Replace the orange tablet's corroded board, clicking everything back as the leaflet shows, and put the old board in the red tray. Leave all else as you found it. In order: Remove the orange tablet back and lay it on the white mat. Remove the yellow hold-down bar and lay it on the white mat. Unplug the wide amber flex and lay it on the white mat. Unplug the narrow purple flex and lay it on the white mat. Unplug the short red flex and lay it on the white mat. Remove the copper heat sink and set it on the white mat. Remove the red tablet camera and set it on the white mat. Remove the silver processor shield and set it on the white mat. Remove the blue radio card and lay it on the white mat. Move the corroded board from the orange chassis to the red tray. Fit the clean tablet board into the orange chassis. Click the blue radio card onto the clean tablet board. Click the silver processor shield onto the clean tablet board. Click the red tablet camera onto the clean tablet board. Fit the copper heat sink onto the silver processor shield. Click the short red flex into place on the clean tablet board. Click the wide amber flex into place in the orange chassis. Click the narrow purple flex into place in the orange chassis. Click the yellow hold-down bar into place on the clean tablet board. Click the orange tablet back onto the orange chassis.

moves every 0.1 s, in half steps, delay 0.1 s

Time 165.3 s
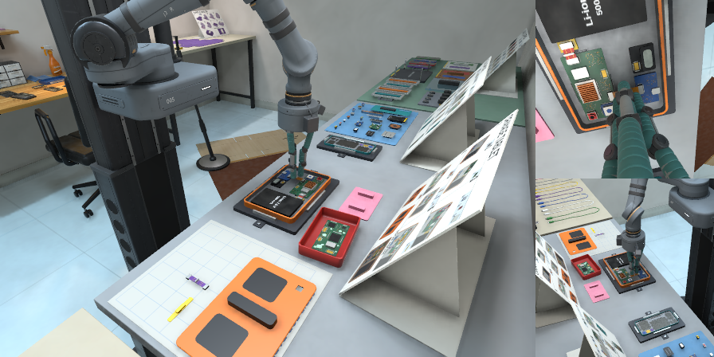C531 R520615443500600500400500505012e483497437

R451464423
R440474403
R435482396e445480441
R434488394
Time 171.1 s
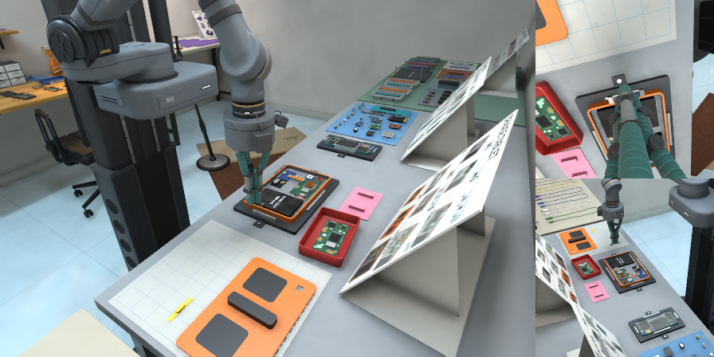C531 R494607402500600499400500507003e461485413

R566512608e549522562
R563518602
R559528593
R545534570
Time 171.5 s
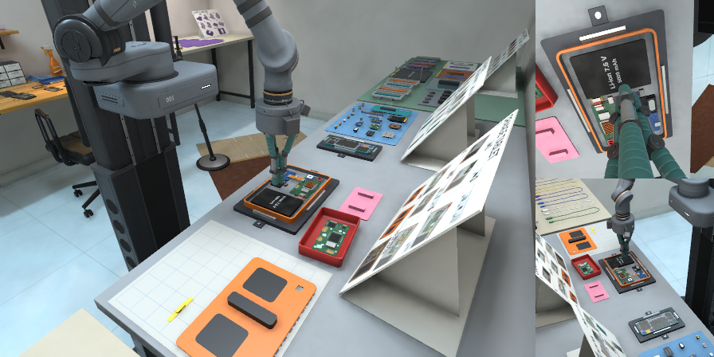C531 R508609425499600500400499506003e472489426

R528532543
R513522520
R503510505
hold
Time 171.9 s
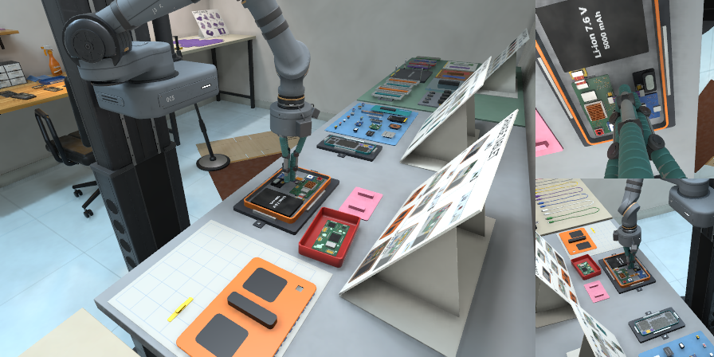C531 R515616436500600500400500506003e479495433

hold
hold
R500506500500498500500
R500512500
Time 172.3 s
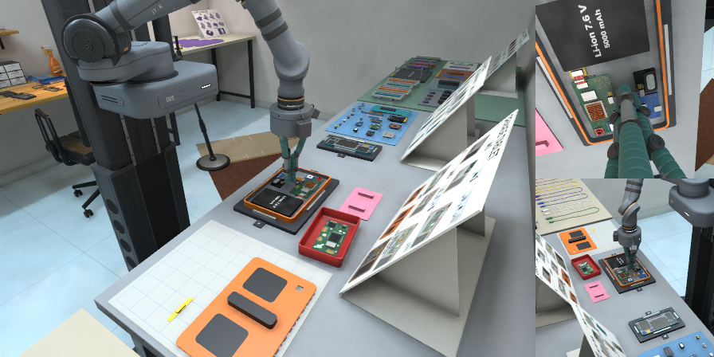C531 R515616436500600500400500506003e479495433

R500516498500498500500
R500514498
R500512498
R498516499
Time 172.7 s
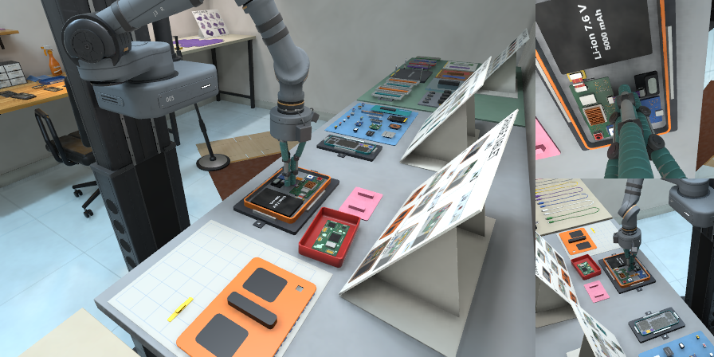C531 R515618435500600500400500505002e480497432

hold
hold
hold
R498512499499500502500
R498510499
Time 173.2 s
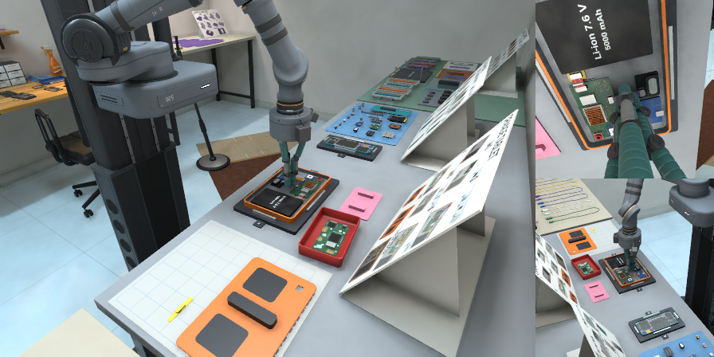C531 R515618435501600500400501505002e480497432

R500506500
R500502500
R500500500
R500498500
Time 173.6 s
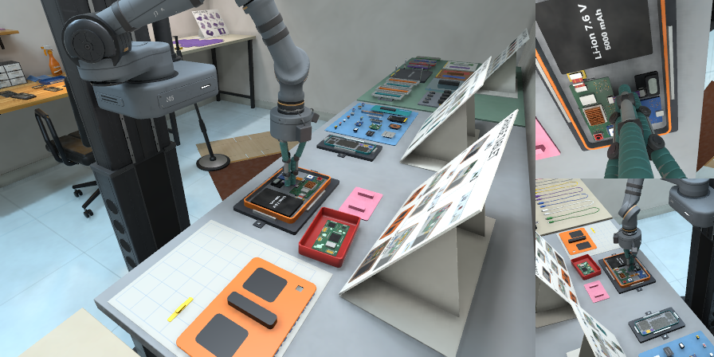C531 R515618435500600500400500505002e480497433

hold
R500500500
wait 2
R500500500500500502510
R500500500500500502506
hold
